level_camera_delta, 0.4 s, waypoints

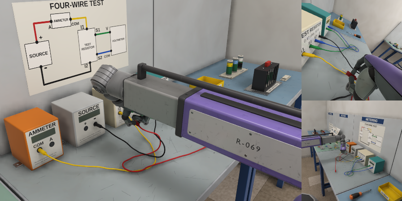R -48 448 817, -8 99 15, 91 1 42, 0, tips 18 38 104, 20 56 103, 7 32 70, -8 28 64, -17 31 57. Base. Camera 532, 0 40 92, 100 0 0

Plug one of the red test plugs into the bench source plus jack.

R412515474502453499500t503522481i504481484m500500500r500500500l501500501 B500500500
